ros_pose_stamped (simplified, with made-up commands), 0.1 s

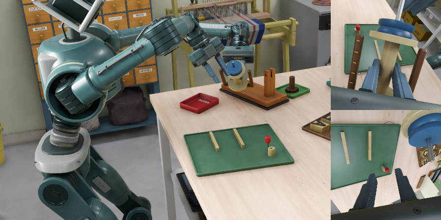R 495 -10 226, 47 -21 -85, 83 42 36, 33. L 558 109 176, -21 -83 -52, -97 26 -1, 23. Base. Camera 348 -1588 854, -3 91 -42, 100 -1 -8
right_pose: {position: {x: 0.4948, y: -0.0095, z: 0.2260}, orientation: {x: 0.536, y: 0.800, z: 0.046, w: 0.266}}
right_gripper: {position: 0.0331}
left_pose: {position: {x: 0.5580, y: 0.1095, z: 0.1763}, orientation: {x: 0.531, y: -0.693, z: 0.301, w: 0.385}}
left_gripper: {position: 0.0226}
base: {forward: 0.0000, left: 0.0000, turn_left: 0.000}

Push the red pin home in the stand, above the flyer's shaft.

right_pose: {position: {x: 0.5319, y: -0.0457, z: 0.2065}, orientation: {x: 0.556, y: 0.795, z: -0.004, w: 0.243}}
left_pose: {position: {x: 0.5814, y: 0.1128, z: 0.1890}, orientation: {x: 0.567, y: -0.674, z: 0.312, w: 0.357}}
left_gripper: {position: 0.0096}
base: {forward: 0.0000, left: -0.0001, turn_left: 0.000}
